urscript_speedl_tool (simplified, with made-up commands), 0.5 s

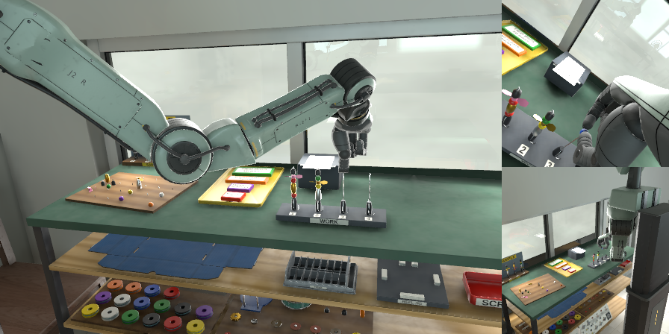R 200 339 930, 1 100 5, 28 -5 96, 0, tips 22 42 129, 24 68 131, 8 52 81, -14 50 72. Base. Camera 466, -2 32 95, 100 6 0

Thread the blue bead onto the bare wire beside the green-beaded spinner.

speedl(in_tool([-0.001, -0.003, 0.058, 0.00, 0.00, 0.00]), a=5)
rq_move(255)
set_thumb([0.000, 0.000, 0.000])
set_index([0.000, 0.000, 0.000])
set_middle([0.000, 0.000, 0.000])
set_ring([0.000, 0.000, 0.000])
set_base([0.000, 0.000, 0.000])
